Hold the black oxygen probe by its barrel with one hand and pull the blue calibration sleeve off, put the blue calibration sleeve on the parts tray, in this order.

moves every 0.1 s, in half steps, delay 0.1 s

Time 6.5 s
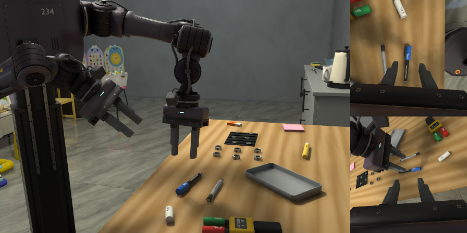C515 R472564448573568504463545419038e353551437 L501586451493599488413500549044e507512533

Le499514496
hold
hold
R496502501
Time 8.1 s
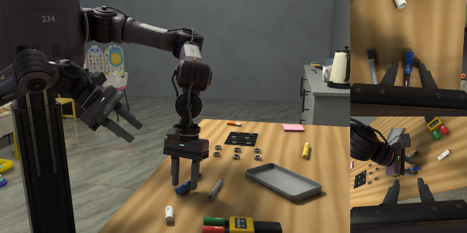C515 R472567448573568504463545419038e354555437 L501606450493599488413500549044e506517530

L498506501
hold
hold
L498502501500500500460
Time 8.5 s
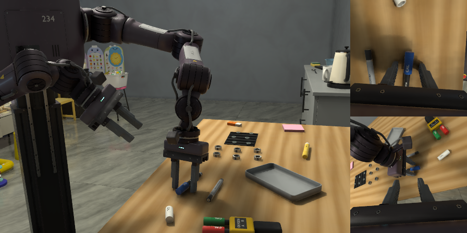C515 R472567448574568504463545419038e354555437 L501607450493599488413500549044e506518530

L498502501500500500460
L498502501500500500460
hold
L498502501500500500464
hold
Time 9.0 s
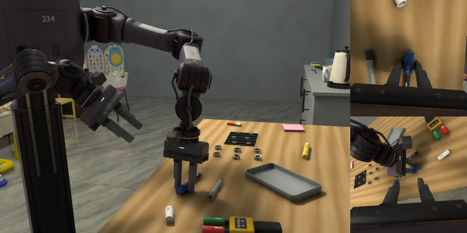C515 R472567448573568504463545419038e354555437 L501607450493599488413500549022e506518530

hold
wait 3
L496488501
L496474501
L498454499499494502500
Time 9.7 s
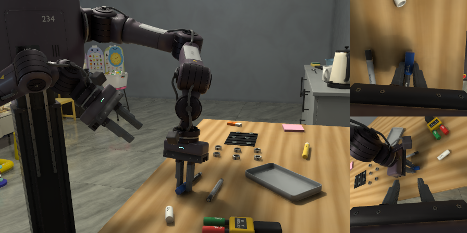C515 R472567448573568504463545419038e354555437 L500607450493599488413500549017e506518530

L496446499498486507500
L495454497495478512500
L495470497493472514500
L495480495493468514500
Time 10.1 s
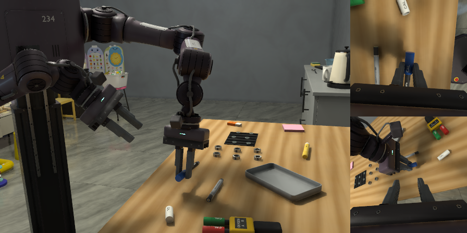C515 R472567448574568504463545419038e354555437 L500597450489598484408497540017e508515533

L496482493491468515500
L494486493492470517500
L495488495492468517500
R502504501 L497486495491468515500
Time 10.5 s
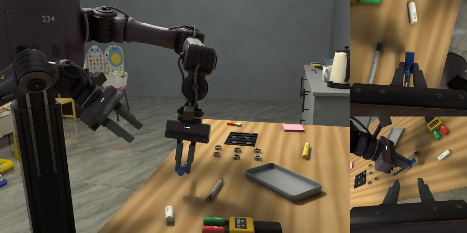C515 R472567448573568504463545419038e354555437 L500594448483595476402487518017e508516538

R509512502 L497488495493470514500
R517522502 L497490495494470516500
R523532502 L497490495492468517500
R526534504 L497490495491468515500
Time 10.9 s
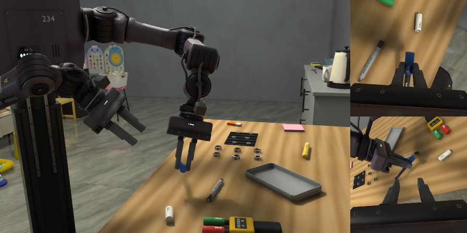C515 R474570448573568504463545419038e355555438 L499592447479592466403476495017e508517544

R526532504500500500500 L498490494491470515500
R519524501 L497490495491470515500
R511516501 L497490495491468515500
R504506501 L498490494494468516500
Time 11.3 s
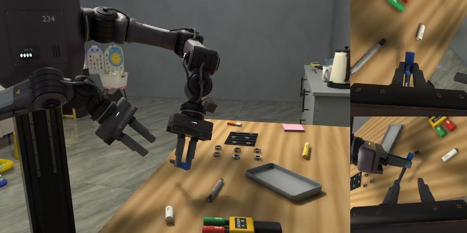C515 R480577448573568505463545419038e357555439 L499590446478587455410464475017e508517550

L498490494494470516500
L498492494493470514500
R496500499 L498490494491468515500
L499490496491468515500
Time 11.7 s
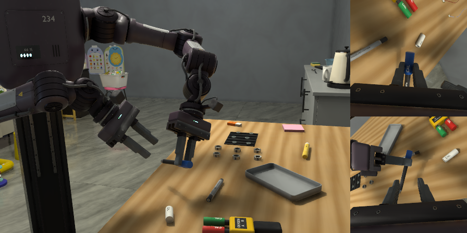C515 R481578448573568504463545419038e357556439 L499588444479582446424452457017e507518555

L498490494491470515500
L498490494491470515500
L499490496493470514500
L499492498495476512500
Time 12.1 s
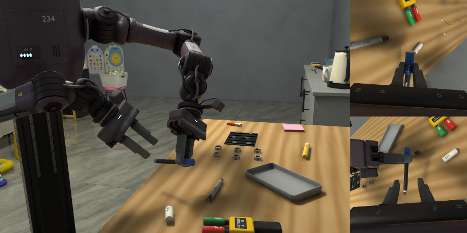C515 R481578448573568504463545419038e357556439 L500587443484576437442441444017e506518560

L499496498496484507500
hold
hold
hold
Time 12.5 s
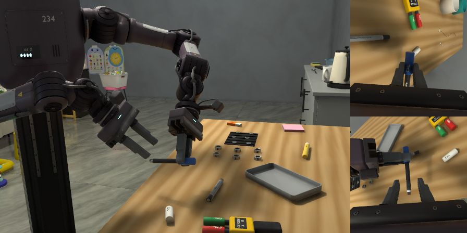C515 R481578448573568504463545419038e357556439 L500586442488573433454436439017e506518563

hold
hold
R499498502 L499496502
R499496504
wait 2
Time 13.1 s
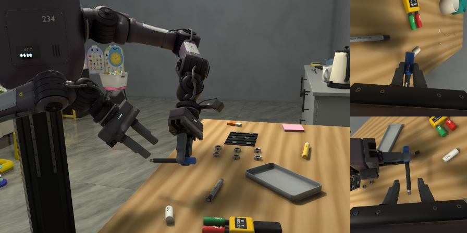C515 R481578449573568504463545419038e357556439 L500586442488573433453436439017e506517563

hold
R504504501
R513512503
R524522504
R530526505499500498500
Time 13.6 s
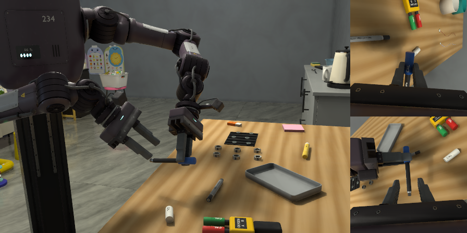C515 R483579449573568504463545419038e358555440 L500585442488573433453436439017e506517563

R530524503
R523520502
R515512502
R506508500
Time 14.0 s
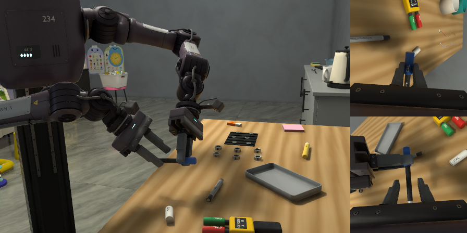C515 R490585449574568504463545419038e363555441 L500586442488573433453436439017e506517563

hold
hold
hold
R498498501500502500462
hold
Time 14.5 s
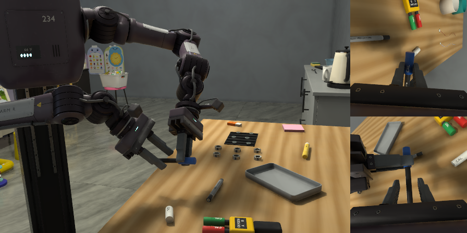C515 R491586449574568504463545419038e363555441 L500586442488573433453436439017e506517563

hold
hold
hold
hold
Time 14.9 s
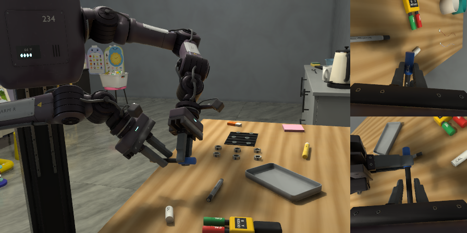C515 R491586449574568504462545419015e364555442 L500586442488573433453436439017e506517563

hold
L498498501
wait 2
L502498499
L505496497
L511496495
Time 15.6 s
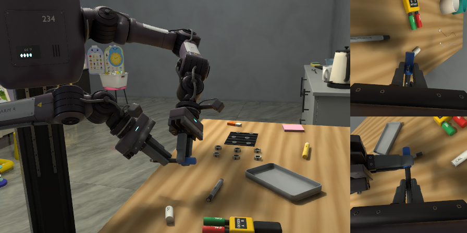C515 R491586449574568504462545419011e364555442 L500586442488573433453436439017e506518563

L518494491
L526494487
L531492484
L535492483
